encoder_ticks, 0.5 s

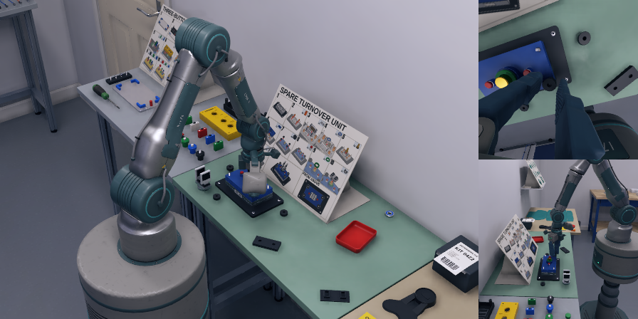R joints 0 30 127 0 23 -135, 453 -2 937, 0 0 -100, -72 -70 0, 29. Torso joints 260. Base. Camera -745 -1081 2218, 59 56 -58, 68 -74 -2
2051,2394,3490,2048,2309,516,29,260,0,0,2048

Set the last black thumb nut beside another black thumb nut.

2023,2391,3497,2046,2304,1329,29,260,0,0,2048
